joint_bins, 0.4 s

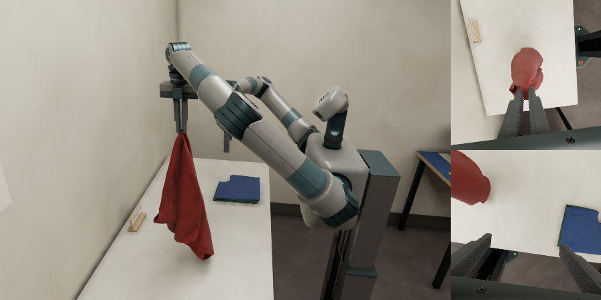R joints 126 52 -97 121 -60 97 -111, 456 -257 1289, 0 0 -100, 0 -100 0, 128. L joints 134 11 -102 63 -50 106 -37, 599 51 1469, 0 0 -100, -100 0 0, 10. Torso joints 809. Base. Camera 347 1053 1869, 8 -90 -42, -99 -10 3

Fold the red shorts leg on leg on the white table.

125 129 127 123 131 127 128 255 127 128 131 129 127 130 118 12 128 128 128 128
